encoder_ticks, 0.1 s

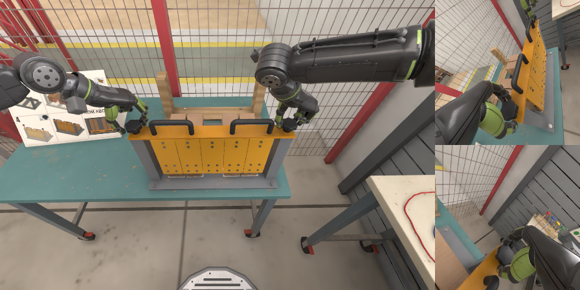R joints 114 28 -117 99 82 -99 137, 504 -205 304, 1 -1 -100, 32 -95 1, 45, tips 16 18 124, 25 78 126, 6 78 125, -10 43 56, -22 42 51. L joints 102 65 -102 105 102 -51 -12, 494 244 300, 1 0 -100, -66 75 0, 45, tips 14 -17 124, 24 -77 125, 7 -78 125, -10 -43 56, -22 -41 51. Torso joints 459. Base. Head 0 50. Camera 102 2 683, 64 0 -77, 0 -100 0
3339,2366,712,3179,2984,920,3606,45,16,18,124,25,78,126,6,78,125,-10,43,56,-22,42,51,3212,2787,889,3237,3203,1465,1910,45,14,-17,124,24,-77,125,7,-78,125,-10,-43,56,-22,-41,51,459,0,0,2048,2048,2616

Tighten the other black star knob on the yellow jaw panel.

3366,2425,696,3271,2894,1015,3455,55,15,12,124,24,83,126,6,81,125,-10,41,60,-22,41,54,3248,2793,851,3317,2994,1467,2272,54,15,-12,124,24,-80,125,7,-82,125,-10,-42,60,-22,-39,56,459,0,0,2048,2048,2616
